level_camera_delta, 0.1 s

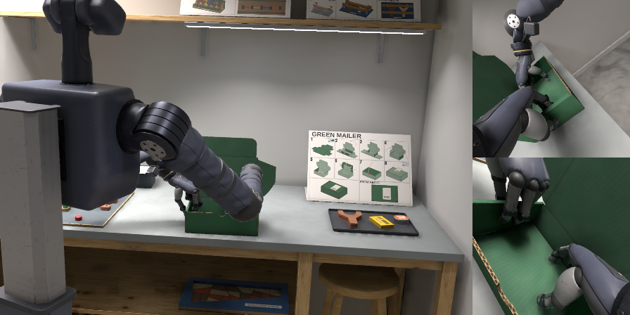R 11 637 1694, -1 100 0, -35 0 94, 71, tips 15 4 124, 24 89 125, 6 90 125, -10 40 66, -22 39 60. L -145 605 1679, 7 100 0, -99 7 9, 4, tips 16 -40 122, 23 -59 125, 7 -58 123, -10 -44 56, -22 -42 51. Base. Camera 1504, 1 23 97, 100 -3 0

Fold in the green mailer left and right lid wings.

R500513494500500500499t500501500i500500500m500500500r500500500l500500500 L500497500500500500496t499497498i499502499m499502499r500500500l501500501
